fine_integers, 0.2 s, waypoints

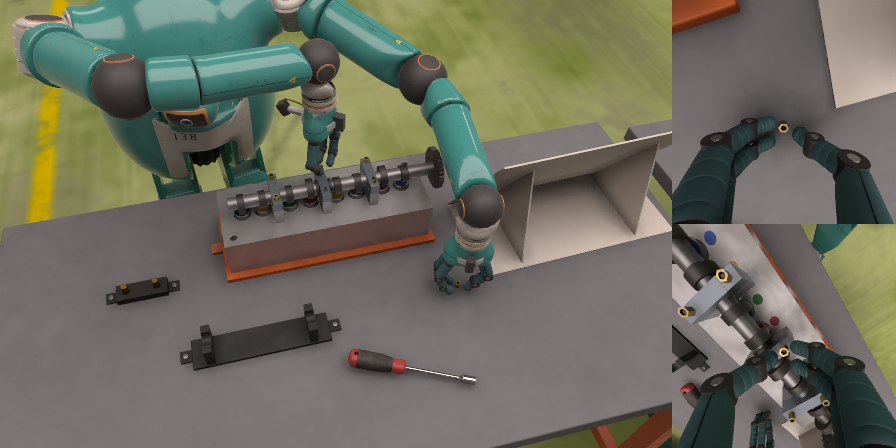R 345 178 174, 0 0 -100, -74 68 0, 13, tips 0 -15 145, 12 15 147, -12 14 146. L 608 356 17, 0 0 -100, 45 89 0, 17, tips 0 18 145, 12 -16 146, -12 -17 146. Base. Camera 1097 -94 991, -58 23 -78, 38 92 -1
34516,17790,17353,12605,-28754,2,1253,0,-1518,14535,1152,1485,14657,-1152,1404,14646,60772,35620,1662,-7300,-30531,-37,1719,0,1778,14535,1152,-1649,14634,-1151,-1654,14645,0,0,0

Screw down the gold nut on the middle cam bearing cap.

34324,17902,17353,19404,-24683,10,1237,0,-1482,14565,1152,1419,14658,-1151,1386,14633,60767,35622,1576,-7295,-30523,-17,1759,0,1777,14571,1151,-1639,14667,-1152,-1705,14636,-4,5,1
